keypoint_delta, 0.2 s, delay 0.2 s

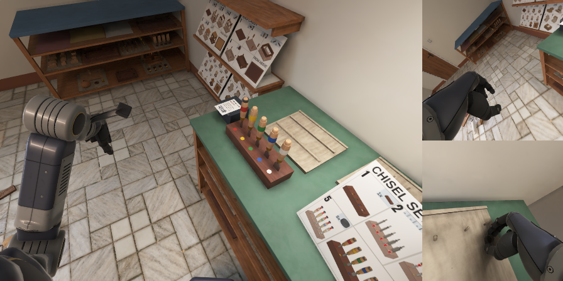R 741 691 236, 0 100 0, 92 0 -39, 25, tips 16 27 124, 24 66 126, 6 67 126, -10 40 66, -21 39 60. L -290 443 362, 0 100 0, 38 0 -92, 17, tips 15 -25 125, 15 -69 126, 6 -43 74, -10 -41 66, -21 -39 59. Base. Camera 716, 0 76 65, 100 0 0

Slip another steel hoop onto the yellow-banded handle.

R500500500520500492481500508t501516496i499490498m499491497r500500497l501500497 L500500500t500501500i500500500m500500500r500500500l500500500 B500500500
